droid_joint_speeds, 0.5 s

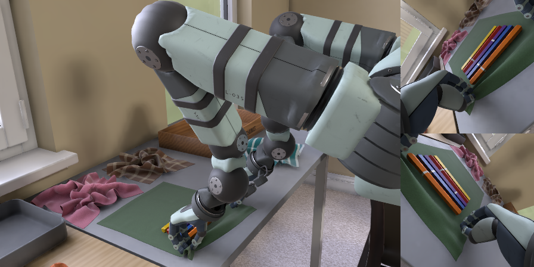R joints 108 1 48 122 63 39 28, 422 -53 750, 3 0 -100, 100 1 3, 0, tips 12 42 100, 17 46 103, 4 47 103, -11 47 102. L joints 116 12 32 130 43 45 14, 420 138 751, 2 1 -100, -100 0 -2, 0, tips 13 -36 102, 17 -47 104, 4 -46 103, -10 -46 102. Torso joints 645. Base. Camera 13 657 1223, 55 -77 -33, -82 -57 -4

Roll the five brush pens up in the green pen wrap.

[0.01, 0.00, 0.01, 0.01, 0.01, -0.01, 0.01, 1.00, -0.005, -0.034, 0.026, 0.002, 0.017, 0.012, 0.000, 0.003, 0.008, 0.002, -0.016, 0.000, 0.01, 0.00, 0.01, 0.01, 0.01, 0.00, 0.01, 1.00, 0.001, -0.007, -0.004, 0.001, 0.007, -0.003, 0.000, 0.006, -0.001, 0.000, 0.004, 0.000, 0.000, 0.000, 0.000, 0.000]
